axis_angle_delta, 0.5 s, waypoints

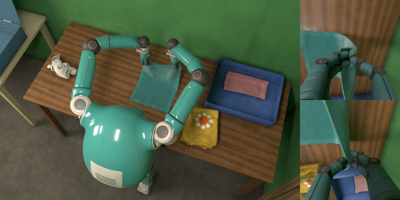R 578 -141 205, 11 -14 -98, 99 0 11, 0, tips 0 -7 146, 12 6 148, -12 5 148. L 560 63 183, 12 0 -99, 99 0 12, 0, tips 0 8 143, 12 -10 146, -12 -6 144. Base. Camera -446 -384 1775, 42 19 -89, 34 -94 -3

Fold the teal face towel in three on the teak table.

right position: 5.5 0.1 -6.1; rotation: 0.17 -0.98 0.11 0.7; thumb: 0.0 2.7 -1.6; index: 0.0 -2.2 -1.1; middle: 0.0 -2.1 -1.1
left position: 5.2 0.0 -5.8; rotation: 0.11 -0.99 0.08 0.7; thumb: 0.0 -1.7 -0.9; index: 0.0 1.6 -0.7; middle: 0.0 1.3 -0.6
base: 0.0 0.0 0.0
